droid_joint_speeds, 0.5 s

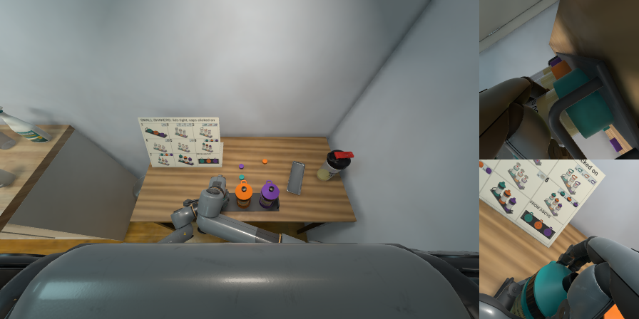R joints 5 4 -69 89 -30 -78 78, 377 102 959, 0 0 -100, 100 -5 0, 74, tips 14 1 124, 28 91 125, 6 92 125, -14 43 56. L joints -7 23 -44 57 -21 52 -62, 405 88 872, 91 -40 -14, 40 92 0, 30, tips 17 -18 122, 26 -70 123, 6 -59 121, -15 -68 120. Torso joints 910. Base. Head 0 58. Camera 119 0 1650, 53 0 -85, 0 -100 0

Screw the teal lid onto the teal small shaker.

[0.00, 0.00, 0.00, 0.00, 0.00, 0.00, 0.00, 0.06, 0.002, -0.018, 0.000, 0.002, 0.016, 0.000, 0.000, 0.017, 0.000, 0.000, -0.006, 0.015, 0.00, 0.00, 0.00, 0.00, 0.00, 0.00, 0.00, 0.24, -0.003, 0.046, 0.003, 0.005, -0.054, 0.002, 0.000, -0.052, 0.006, -0.005, -0.049, 0.001, 0.000, 0.000, 0.000, 0.000, 0.00, 0.00]
